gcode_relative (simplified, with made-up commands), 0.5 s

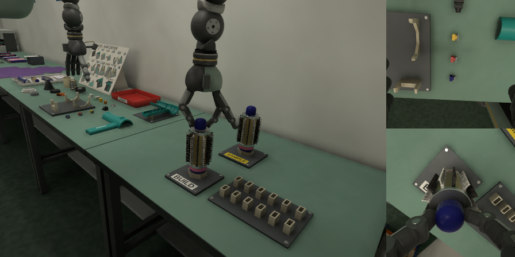R 417 -280 170, -1 1 -100, 76 -65 -1, 26, tips 0 -23 145, 23 86 142, 0 20 146, -23 87 141. L 402 437 182, 0 0 -100, 0 -100 0, 126, tips 0 76 145, 23 -74 147, 0 -74 147, -23 -74 147. Base. Camera -48 -697 404, 67 64 -38, 70 -71 4

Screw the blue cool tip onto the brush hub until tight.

T1 G91 G1 X-1.3 Y-1.8 Z0.1 A-0.8 B-0.1 C-48.4 S10.8
T1 M100 (thumb) 0.0 2.4 -1.7
T1 M100 (middle) 0.0 -1.5 0.0
